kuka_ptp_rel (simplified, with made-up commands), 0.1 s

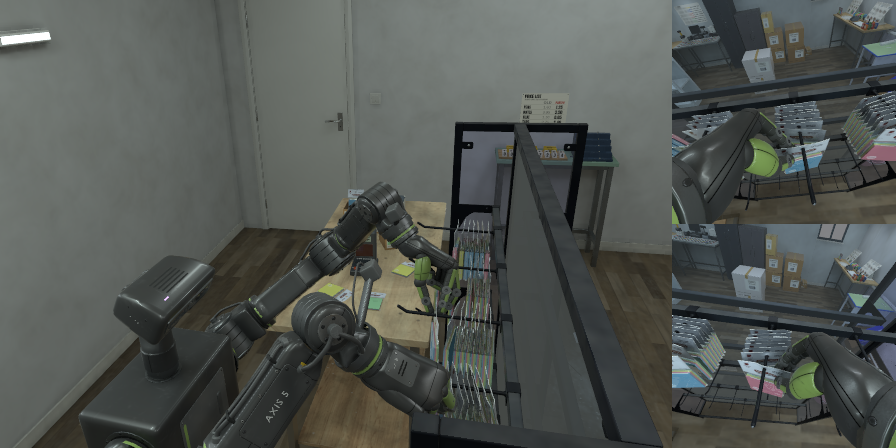R joints 125 26 -73 68 90 -91 68, 542 -90 560, 8 47 -88, 98 -21 -2, 3, tips 14 38 124, 23 55 125, 7 57 125, -10 43 56, -22 42 51. L joints 127 32 -75 70 91 -93 68, 533 142 561, 10 -45 -89, -96 -27 4, 3, tips 14 -34 125, 23 -50 126, 7 -54 125, -10 -43 56, -22 -41 51. Torso joints 452. Base. Camera 598 -670 1091, -27 87 -40, 96 28 -4

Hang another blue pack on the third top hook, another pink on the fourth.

R: PTP_REL {A1 0.97, A2 0.06, A3 -0.65, A4 -1.24, A5 0.84, A6 -0.14, A7 -1.04}
R: GRIP(20.1)
R: SET_middle({middle_x 0.0, middle_y -0.9, middle_z -0.1})
R: SET_ring({ring_x 0.0, ring_y -0.1, ring_z 1.7})
R: SET_little({little_x 0.0, little_y -0.1, little_z 1.6})
L: PTP_REL {A1 0.53, A2 -0.12, A3 0.15, A4 -1.26, A5 0.14, A6 -0.56, A7 -1.02}
L: GRIP(24.0)
L: SET_thumb({thumb_x 0.5, thumb_y -1.1, thumb_z -0.6})
L: SET_index({index_x -0.4, index_y -1.7, index_z -0.5})
L: SET_ring({ring_x 0.0, ring_y 0.6, ring_z 2.2})
L: SET_little({little_x 0.5, little_y 0.6, little_z 2.1})
